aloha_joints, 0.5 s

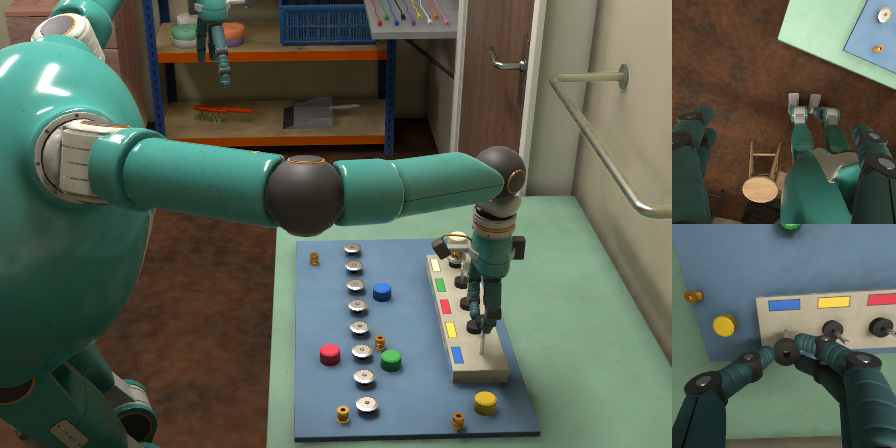R joints 96 77 -82 73 -80 81 125, 566 -424 108, 0 0 -100, 31 95 0, 17, tips 0 -17 144, 12 17 146, -12 17 146. L joints 125 86 -67 130 -55 98 -14, 323 207 313, 0 0 -100, 0 -100 0, 126, tips 0 75 145, 12 -74 147, -12 -74 147. Torso joints 430. Base. Camera -6 -1393 880, 29 82 -49, 94 -33 0
[2.177, 1.503, -1.162, 2.274, -0.960, 1.713, -0.240, 1.00, 0.000, 0.075, 0.145, 0.012, -0.074, 0.147, -0.012, -0.074, 0.147, 1.682, 1.348, -1.427, 1.283, -1.393, 1.405, 2.182, 0.14, 0.000, -0.017, 0.144, 0.012, 0.017, 0.146, -0.012, 0.017, 0.146, 0.430, 0.000, 0.000, 0.000]

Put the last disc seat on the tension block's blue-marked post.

[2.177, 1.503, -1.162, 2.274, -0.960, 1.713, -0.240, 1.00, 0.000, 0.075, 0.145, 0.012, -0.074, 0.147, -0.012, -0.074, 0.147, 1.644, 1.331, -1.432, 1.276, -1.403, 1.362, 2.181, 0.02, 0.000, -0.012, 0.142, 0.012, 0.012, 0.144, -0.012, 0.013, 0.144, 0.430, 0.000, 0.000, 0.000]
